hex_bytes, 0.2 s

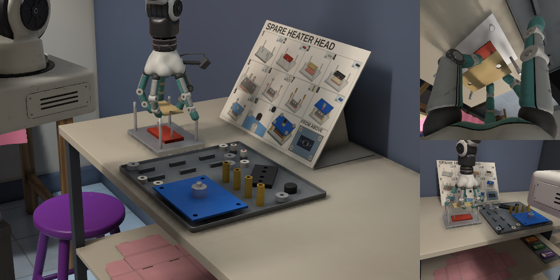R -105 548 1656, 0 100 -1, -87 0 -50, 56, tips 0 -36 146, 95 -31 143, 21 29 146, -21 29 146, -92 -30 144. Base. Camera 645, 0 36 93, 100 -1 0

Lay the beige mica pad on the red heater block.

7A67DA9348008077E0BD8800800800800800800800800800800800800800800800800800800
